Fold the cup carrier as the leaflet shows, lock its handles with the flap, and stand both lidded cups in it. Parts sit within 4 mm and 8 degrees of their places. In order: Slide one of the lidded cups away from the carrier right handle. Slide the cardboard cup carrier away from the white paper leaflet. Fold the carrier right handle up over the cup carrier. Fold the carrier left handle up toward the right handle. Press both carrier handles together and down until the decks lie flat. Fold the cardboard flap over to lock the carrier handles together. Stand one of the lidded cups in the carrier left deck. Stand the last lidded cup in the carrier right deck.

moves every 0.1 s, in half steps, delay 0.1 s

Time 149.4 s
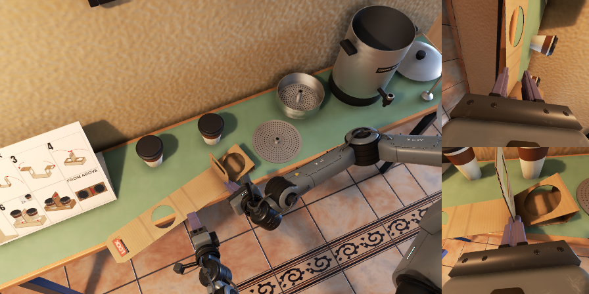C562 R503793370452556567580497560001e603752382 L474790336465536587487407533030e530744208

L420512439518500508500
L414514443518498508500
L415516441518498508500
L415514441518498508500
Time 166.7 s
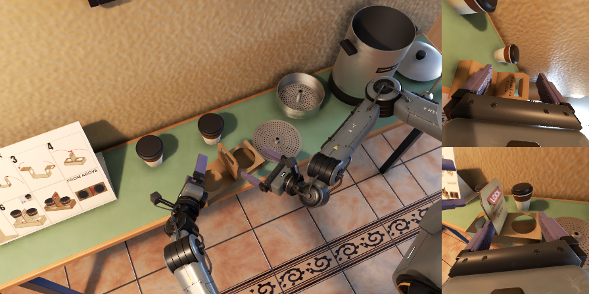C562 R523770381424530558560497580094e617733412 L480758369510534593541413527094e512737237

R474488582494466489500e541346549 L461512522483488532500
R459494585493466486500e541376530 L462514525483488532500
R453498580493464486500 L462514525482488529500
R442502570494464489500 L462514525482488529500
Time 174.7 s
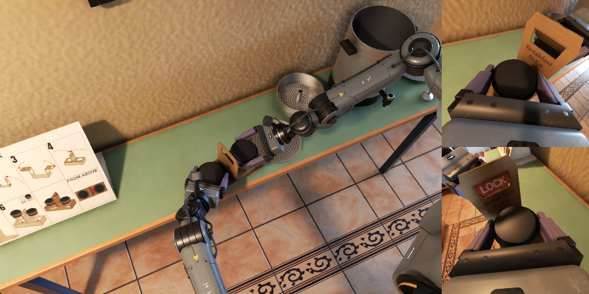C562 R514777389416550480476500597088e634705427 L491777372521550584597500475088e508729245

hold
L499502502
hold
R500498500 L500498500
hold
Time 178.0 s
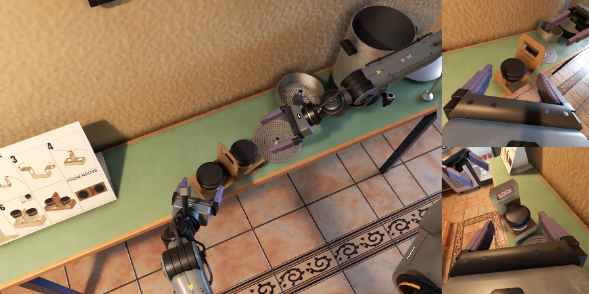C562 R533757394416550480477500597094e656692433 L486757354522550584597500475094e510718229

hold
hold
hold
hold
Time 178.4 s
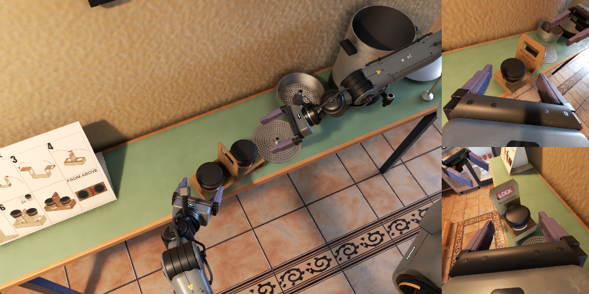C562 R533757394416550480477500597094e656692433 L486757354522550584597500475094e510718229

done
